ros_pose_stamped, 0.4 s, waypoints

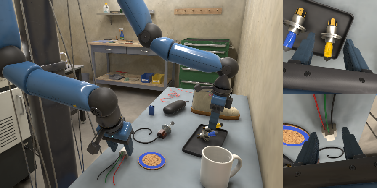R 352 -35 39, -12 42 -90, -96 -27 0, 46. L 538 302 51, -10 -2 -99, -18 98 0, 57. Base. Camera 750 -472 436, -56 76 -33, 81 59 0
right_pose: {position: {x: 0.3517, y: -0.0354, z: 0.0392}, orientation: {x: -0.775, y: 0.591, z: 0.178, w: 0.136}}
right_gripper: {position: 0.0464}
left_pose: {position: {x: 0.5385, y: 0.3017, z: 0.0514}, orientation: {x: 0.092, y: -0.994, z: 0.006, w: 0.053}}
left_gripper: {position: 0.0570}
base: {forward: 0.0000, left: 0.0000, turn_left: 0.000}

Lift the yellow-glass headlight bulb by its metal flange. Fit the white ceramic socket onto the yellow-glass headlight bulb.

right_pose: {position: {x: 0.3513, y: -0.0313, z: 0.0201}, orientation: {x: -0.775, y: 0.591, z: 0.178, w: 0.136}}
left_pose: {position: {x: 0.5363, y: 0.3009, z: 0.0298}, orientation: {x: 0.091, y: -0.994, z: 0.005, w: 0.051}}
base: {forward: 0.0003, left: 0.0000, turn_left: 0.000}
